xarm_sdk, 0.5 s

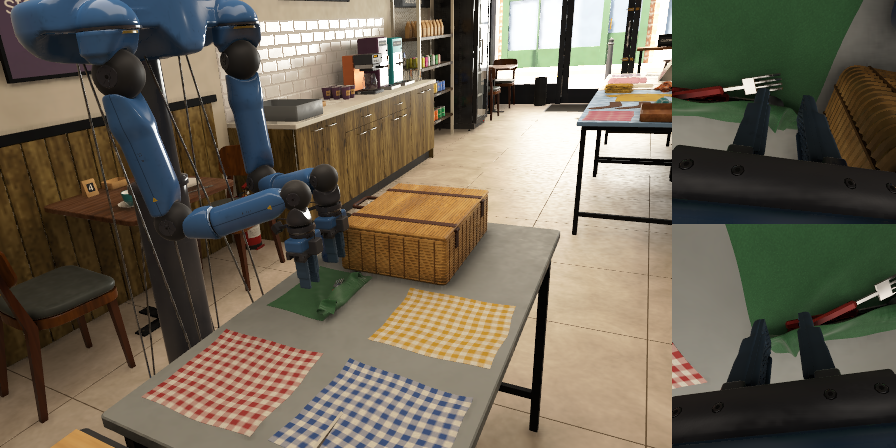R 442 -64 876, 7 0 -100, 0 100 0, 29. L 430 96 876, 9 0 -100, 1 100 0, 29. Base. Camera 1115 -1030 1451, -49 80 -34, 87 49 -7
right.set_servo_cartesian([442.0, -64.3, 876.3, -179.9, 3.9, 179.9])
right.set_gripper_position(261)
left.set_servo_cartesian([429.7, 95.5, 875.8, 179.8, 4.9, 179.6])
left.set_gripper_position(262)
base.move(0.0, 0.0, 0.0)

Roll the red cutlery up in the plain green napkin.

right.set_servo_cartesian([514.7, -60.8, 854.1, -180.1, -9.5, 179.8])
right.set_gripper_position(219)
left.set_servo_cartesian([498.1, 95.6, 857.0, 179.9, -9.3, 179.8])
left.set_gripper_position(220)
base.move(0.0, -0.2, 0.0)
